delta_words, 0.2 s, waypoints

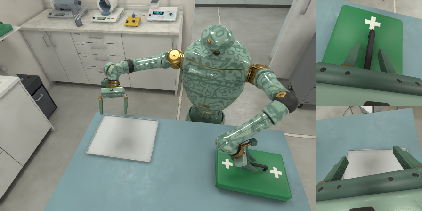R -254 691 639, 2 64 -77, -100 0 -3, 110. L 412 843 417, 73 67 -16, -22 0 -97, 45. Base. Camera 931, -3 72 70, 100 4 0

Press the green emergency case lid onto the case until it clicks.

R up 1 L left 1 up 27 away 2 tipaway 0 B500500500
